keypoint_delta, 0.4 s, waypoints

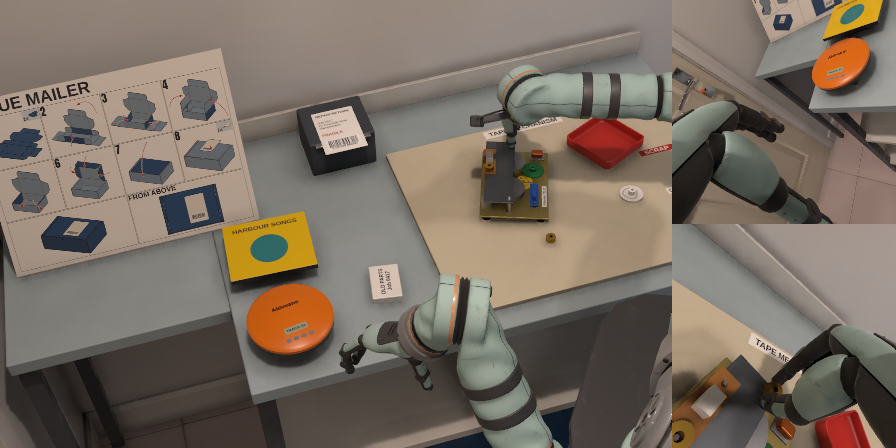R 211 1155 1312, 1 100 1, 7 -1 100, 3, tips 13 28 104, 13 51 105, 5 37 60. L -16 1028 740, 0 100 0, 92 0 -40, 81, tips 13 10 103, 18 -89 104, 3 -89 105. Base. Camera 1222, -6 71 70, 100 8 0

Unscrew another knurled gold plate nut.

R501500499515500509486500490t501511496i502489496m500500496 L500500500500500500500500500 B500500500
